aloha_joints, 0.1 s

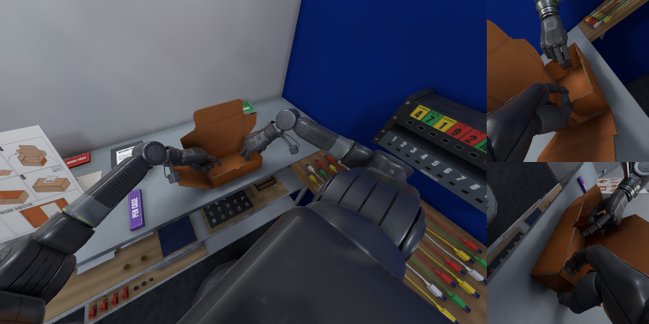R joints -13 63 15 109 89 -65 -71, 379 -403 886, 31 -13 -94, 33 94 -2, 27, tips 15 26 123, 23 69 125, 6 68 124, -10 41 63, -21 40 57. L joints 68 -1 -79 65 92 -50 -40, 441 -205 887, -1 -17 -99, 8 98 -17, 0, tips 33 -77 95, 29 -110 122, 6 -40 64, -10 -38 59, -22 -38 55. Torso joints 316. Base. Head -42 49. Camera 59 -55 1403, 47 -44 -77, -67 -74 1
[1.190, -0.022, -1.385, 1.139, 1.611, -0.881, -0.704, 0.00, 0.033, -0.077, 0.095, 0.029, -0.110, 0.122, 0.006, -0.040, 0.064, -0.010, -0.038, 0.059, -0.022, -0.038, 0.055, -0.234, 1.093, 0.259, 1.908, 1.549, -1.130, -1.242, 0.28, 0.015, 0.026, 0.123, 0.023, 0.069, 0.125, 0.006, 0.068, 0.124, -0.010, 0.041, 0.063, -0.021, 0.040, 0.057, 0.316, 0.000, 0.000, 0.000, -0.734, 0.856]

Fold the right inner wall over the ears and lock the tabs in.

[1.184, -0.027, -1.391, 1.124, 1.612, -0.887, -0.710, 0.00, 0.033, -0.075, 0.098, 0.029, -0.110, 0.122, 0.006, -0.040, 0.064, -0.011, -0.038, 0.059, -0.022, -0.038, 0.055, -0.243, 1.092, 0.266, 1.910, 1.543, -1.131, -1.253, 0.15, 0.016, 0.035, 0.122, 0.023, 0.064, 0.124, 0.006, 0.063, 0.123, -0.010, 0.041, 0.062, -0.021, 0.040, 0.056, 0.316, 0.000, 0.000, 0.000, -0.734, 0.856]
